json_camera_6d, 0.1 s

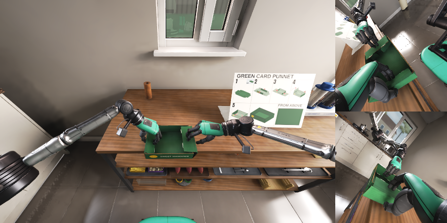R 124 136 531, -51 59 62, -85 -46 -26, 40, tips 15 19 124, 24 74 125, 6 75 125, -10 41 66, -22 39 60. L -86 145 548, -12 74 66, -99 -9 -8, 28, tips 15 -24 124, 23 -68 125, 6 -68 125, -10 -41 61, -22 -40 56. Base. Head 0 35. Camera 509, 0 -75 -67
{"right": {"position": [0.124, 0.136, 0.531], "rotation": [-0.133, 0.663, -0.737, -0.849, -0.460, -0.261], "gripper": 0.040, "thumb": [0.015, 0.019, 0.124], "index": [0.024, 0.074, 0.125], "middle": [0.006, 0.075, 0.125], "ring": [-0.010, 0.041, 0.066], "little": [-0.022, 0.039, 0.060]}, "left": {"position": [-0.086, 0.145, 0.548], "rotation": [0.002, 0.663, -0.748, -0.992, -0.092, -0.084], "gripper": 0.028, "thumb": [0.015, -0.024, 0.124], "index": [0.023, -0.068, 0.125], "middle": [0.006, -0.068, 0.125], "ring": [-0.010, -0.041, 0.061], "little": [-0.022, -0.040, 0.056]}, "base": [0.000, 0.000, 0.000], "head": [0.001, 0.610]}

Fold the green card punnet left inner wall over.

{"right": {"position": [0.125, 0.142, 0.537], "rotation": [-0.136, 0.657, -0.742, -0.857, -0.453, -0.244], "gripper": 0.038, "thumb": [0.015, 0.019, 0.124], "index": [0.024, 0.074, 0.125], "middle": [0.006, 0.069, 0.126], "ring": [-0.010, 0.041, 0.065], "little": [-0.021, 0.039, 0.059]}, "left": {"position": [-0.087, 0.150, 0.554], "rotation": [0.003, 0.663, -0.748, -0.958, -0.213, -0.192], "gripper": 0.026, "thumb": [0.015, -0.027, 0.124], "index": [0.023, -0.068, 0.125], "middle": [0.006, -0.067, 0.125], "ring": [-0.010, -0.041, 0.062], "little": [-0.021, -0.040, 0.056]}, "base": [0.000, 0.000, 0.000], "head": [0.001, 0.610]}
